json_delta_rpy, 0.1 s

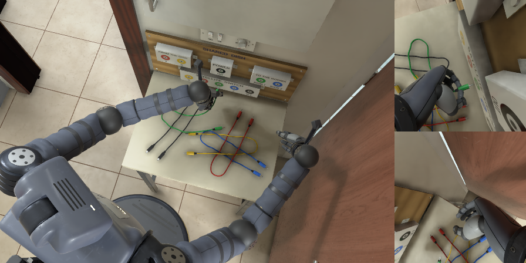R 661 -305 107, 19 78 -60, 44 -61 -66, 20, tips 15 29 124, 21 65 125, 4 65 125, -12 66 122, -28 67 109. L 670 -25 81, 59 -51 -63, 25 -62 74, 0, tips 18 -36 106, 19 -57 107, 7 -45 63, -10 -43 56, -22 -42 51. Base. Camera 150 -266 1368, 26 17 -95, 54 -84 0

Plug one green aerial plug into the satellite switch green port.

{"right": {"position": {"x": -0.4, "y": 0.6, "z": -0.2}}}
